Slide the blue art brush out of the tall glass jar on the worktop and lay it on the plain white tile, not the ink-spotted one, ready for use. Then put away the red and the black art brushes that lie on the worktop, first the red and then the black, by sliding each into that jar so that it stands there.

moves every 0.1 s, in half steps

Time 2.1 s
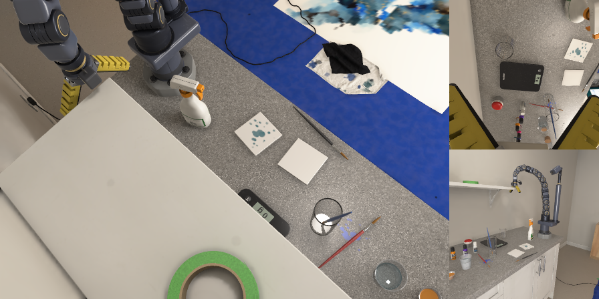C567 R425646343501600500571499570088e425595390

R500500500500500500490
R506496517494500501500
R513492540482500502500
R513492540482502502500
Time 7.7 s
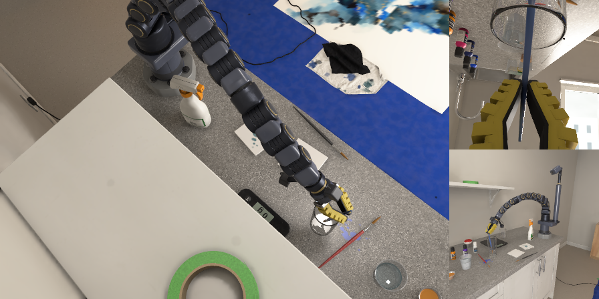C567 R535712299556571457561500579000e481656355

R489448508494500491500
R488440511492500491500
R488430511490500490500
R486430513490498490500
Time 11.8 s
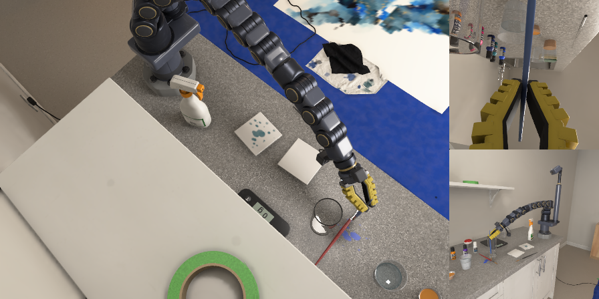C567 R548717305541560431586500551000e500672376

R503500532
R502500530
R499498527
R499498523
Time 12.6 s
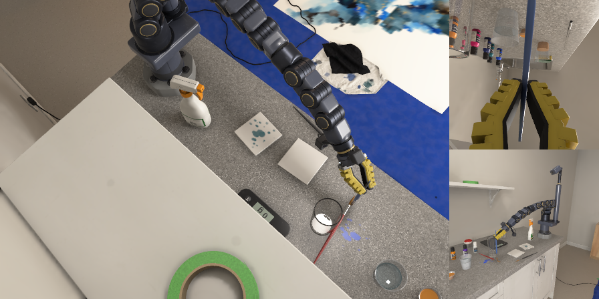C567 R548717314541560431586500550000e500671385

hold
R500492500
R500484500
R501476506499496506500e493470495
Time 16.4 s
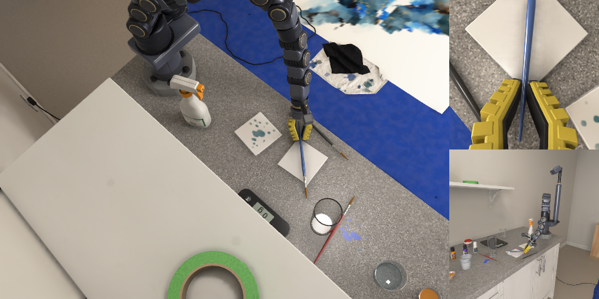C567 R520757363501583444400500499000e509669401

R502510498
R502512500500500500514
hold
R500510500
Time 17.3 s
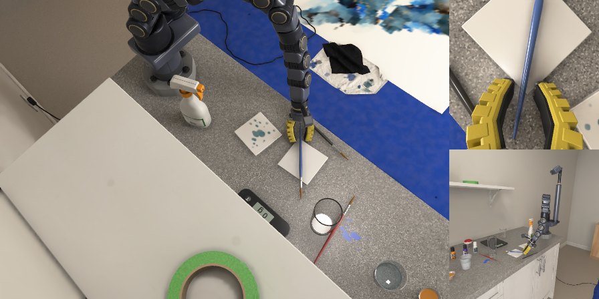C567 R521759363500583444400500499022e510671401

R509480484500498500503
R521460463500494500508
R538454437500492498500
R549460414498490498503
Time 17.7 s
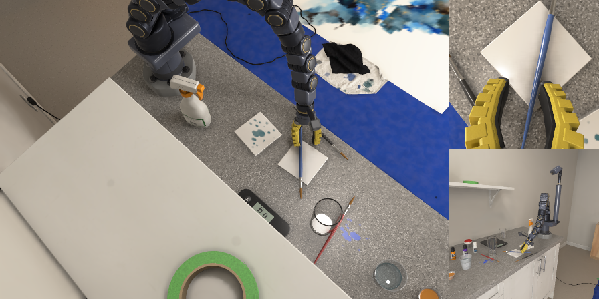C567 R525752355503583444400500495032e508666394

R555474401496490501500
R559486392496492501500
R559498390496492499500
R554510397496490499500
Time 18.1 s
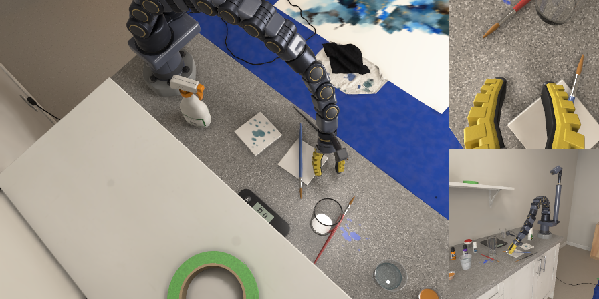C567 R537748332506582443401500489036e508671380

R549520412498492500500
R544524427498494500500
R536526446500494498500e500570459
R526528460
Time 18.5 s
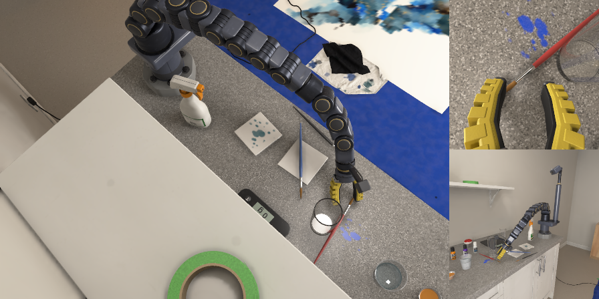C567 R546752315509581442401499485036e510687370

R515522476
R507510492
hold
R502500502
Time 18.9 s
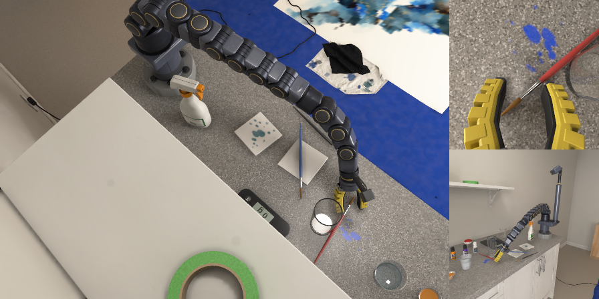C567 R548755312509581442401500484036e509693368

hold
R498506500500498500500
R496514499
R493520497500498500500
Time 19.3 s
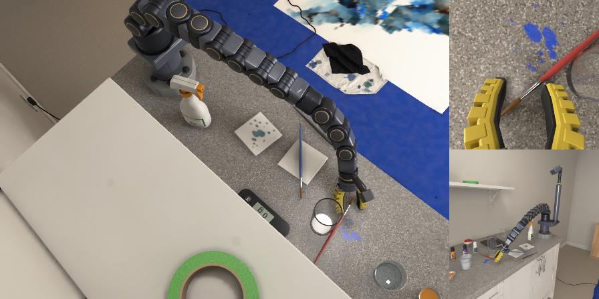C567 R547757312510581442401500483036e509694368

R494522499500498500500
R496520499500498500500
R500516500
hold
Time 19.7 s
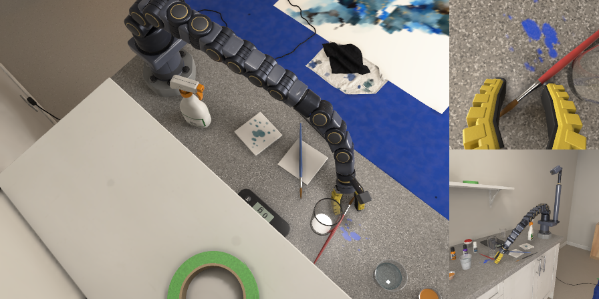C567 R547759311510581442402500482037e508696368

R500514500500500500490
R498512500500498500490
R498512500502498500490
R500512500502500500490
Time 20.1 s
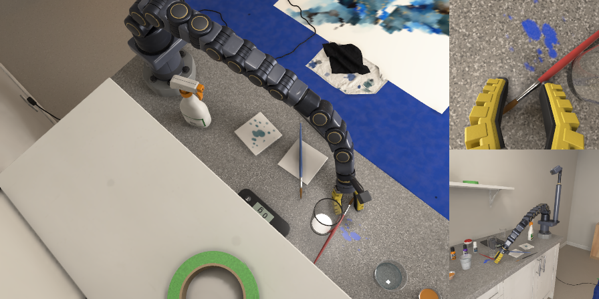C567 R547759311511581442402500482032e508695368

R500512500502500500490
R502512502500498500490
R502512502500498498490
R505512503502500498481
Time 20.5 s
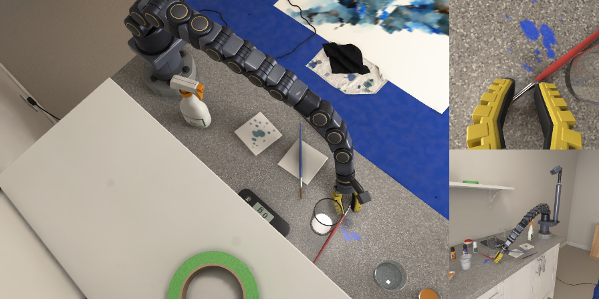C567 R546759311510581442402499482020e508695368

hold
R503514504
R499512504
R499510504
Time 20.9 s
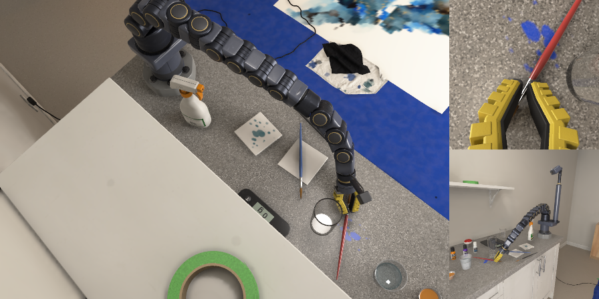C567 R547759311510581442402500482002e508695368

R502510510
R506510521502498502500
R511510534500484502500
R511510543500464500500
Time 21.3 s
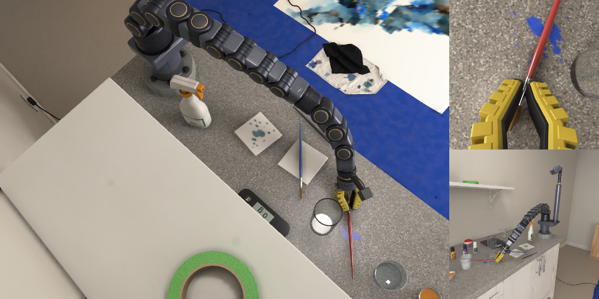C567 R548758314513580441403500478000e509693369

R506512548502450502500
R500514547504440501500
R497514546504436501500
R493514544502444502500
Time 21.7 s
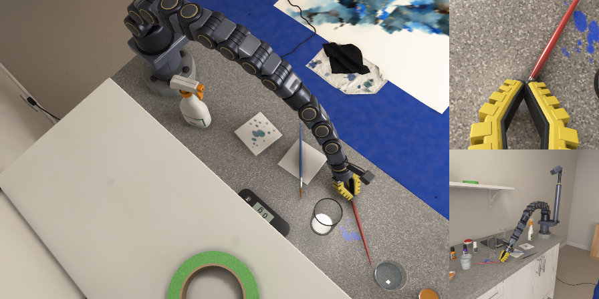C567 R549758322536580452420500440000e504684367

R490514539502456502500
R487514533502470502500
R487514527500484502522
R490514519503494504500
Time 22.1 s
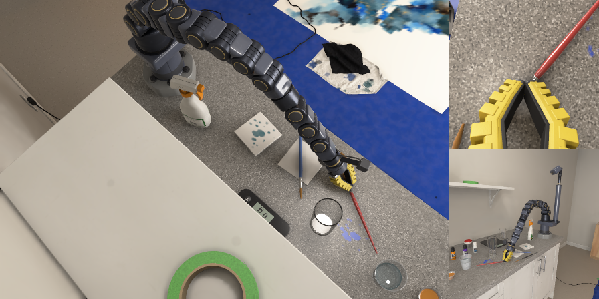C567 R548758328546580461436500423006e500681366

hold
hold
R496502501
R496492501
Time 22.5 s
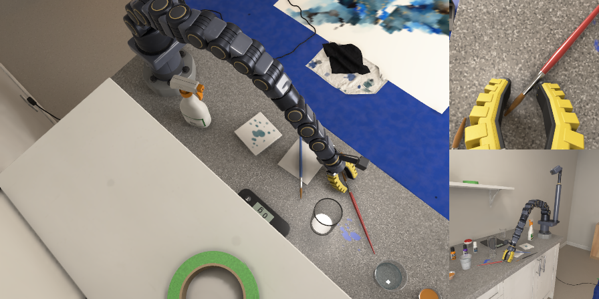C567 R548759329546581462437500423029e500681366

R496486501
R500488500500500500500
hold
hold
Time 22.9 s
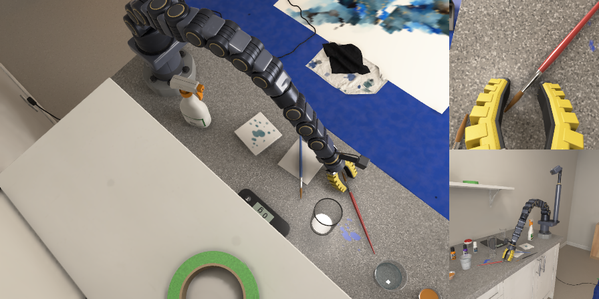C567 R547757329545581462436500423030e500679366

R505488493502514502495
R510476481505530503492
R516476470505544503500
R517484462505556503500
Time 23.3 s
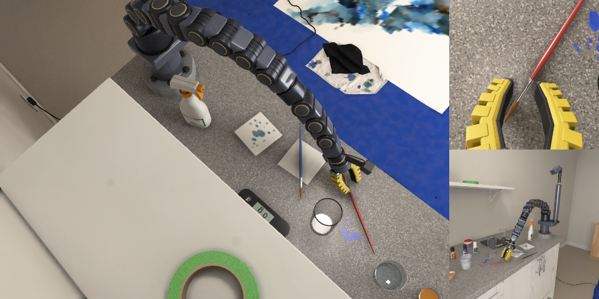C567 R549754325536583457422501437024e503678367

R516494460502556502500
R515502466500550500500
R511514475498538500500
R507516484498526500500
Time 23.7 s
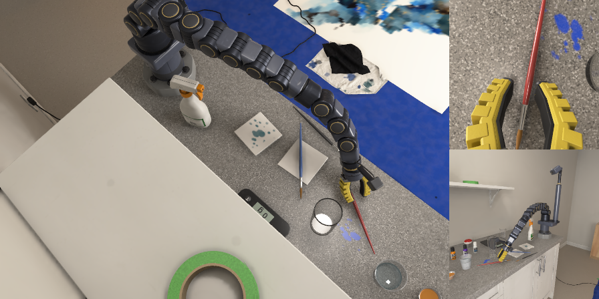C567 R552754318517583447405501470024e508688368

R502512491498514500500
hold
hold
R502498500500500500500
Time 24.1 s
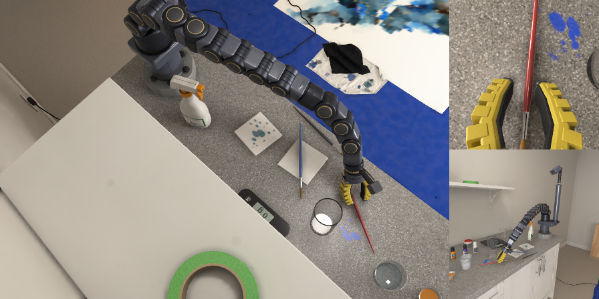C567 R552756317514583446403500476024e509693369

hold
hold
hold
R496508501
R492518502500502500500
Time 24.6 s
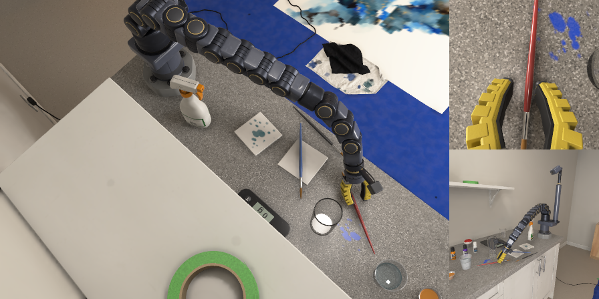C567 R552756317513583446403500476024e509693369

R494522501
R496522501
R498518500
R498516500
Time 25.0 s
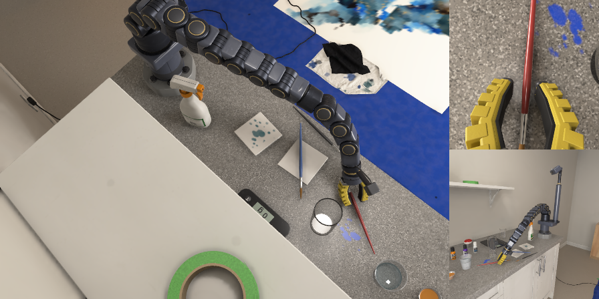C567 R551759317513583445403500477024e509695369

R498514500
R498512500500500500490
hold
R498512500502500500490
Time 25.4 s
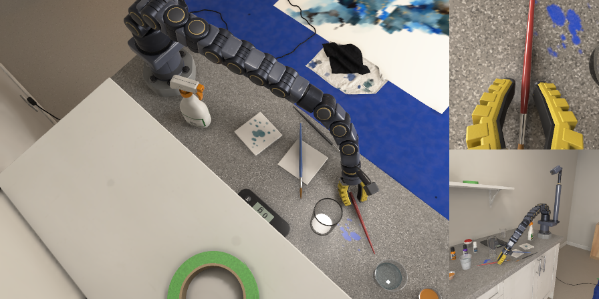C567 R551759317513582445403500477020e509695369

R500512502502500500490
R500510502502500500492
R505510503502498500495
R500500500500500500500
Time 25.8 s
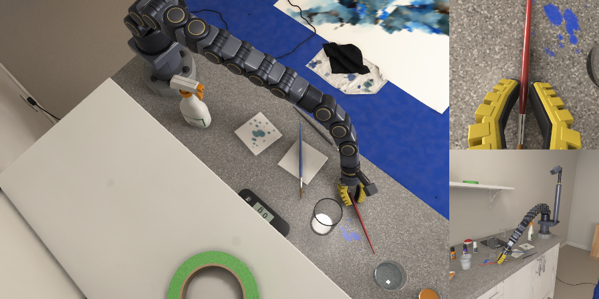C567 R551759317512583445403499477008e509695369

hold
hold
hold
hold
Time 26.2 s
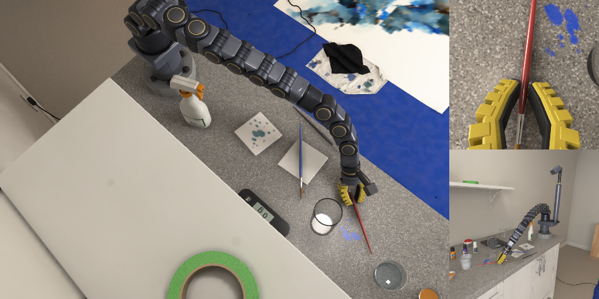C567 R551759317512583445403500478007e509695369

hold
R500496500
R500492500
R500488500
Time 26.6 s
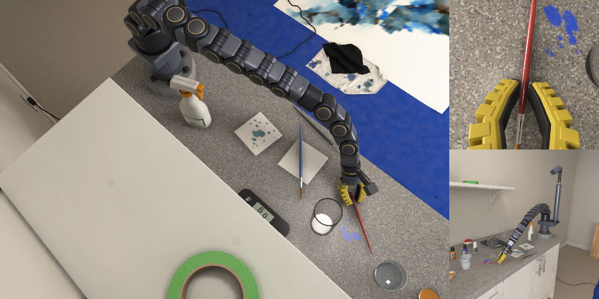C567 R551758317512583445403500478007e509694369

R500486500
R500480500
R498474500
R500470500
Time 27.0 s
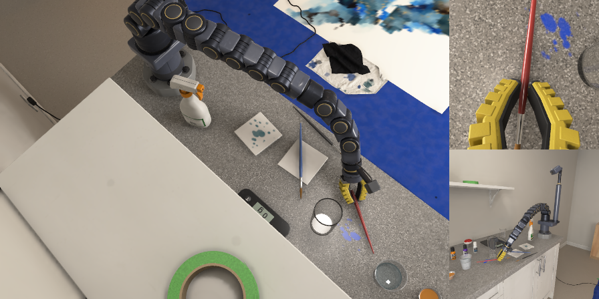C567 R550753317512583445403500478007e509689369

R500470500
R500478500
hold
hold
hold
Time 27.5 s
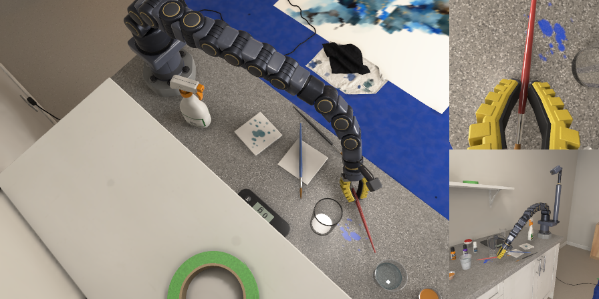C567 R550750317512583445402500478007e509685369

R500476500500502498500
R498446498501506496500
R493420497501514487500
R489404498503526475500
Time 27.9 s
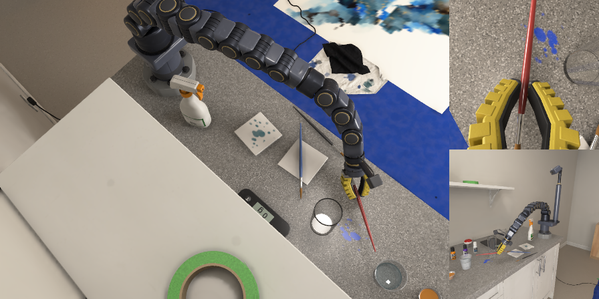C567 R550739317513582445402505483007e508675369

R487396497505536464500
R485400495507544456500
R481410496509548453500
R480420494510548451500
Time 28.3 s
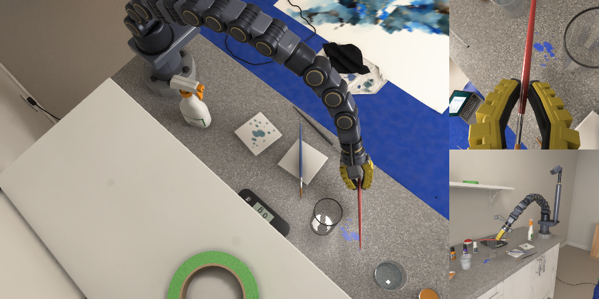C567 R546717316521579443408535515007e502655371

R480428492512548450500
R478430492514548452500
R480436490514546450500
R479438488516544450500
